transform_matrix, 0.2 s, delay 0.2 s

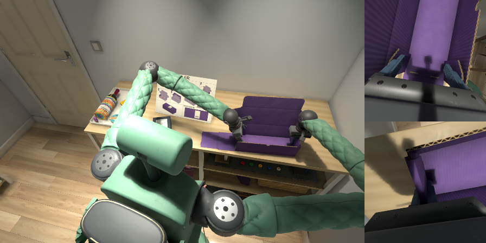R 735 -509 869, 0 0 -100, -25 97 0, 9. L 659 -219 891, 24 -42 -88, -96 -25 -14, 100. Base. Camera -185 -260 1902, 60 32 -74, 40 -91 -7
right matrix: -0.968 -0.250 0.002 0.735 -0.250 0.968 0.000 -0.509 -0.002 -0.001 -1.000 0.869; gripper: 0.009
left matrix: 0.158 -0.959 0.236 0.659 -0.872 -0.248 -0.423 -0.219 0.464 -0.138 -0.875 0.891; gripper: 0.100
base: 0.000 0.000 0.000

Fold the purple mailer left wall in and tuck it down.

right matrix: -0.969 -0.249 0.001 0.735 -0.249 0.969 0.002 -0.509 -0.001 0.001 -1.000 0.868; gripper: 0.006
left matrix: 0.156 -0.959 0.238 0.648 -0.871 -0.247 -0.425 -0.173 0.466 -0.141 -0.873 0.891; gripper: 0.085
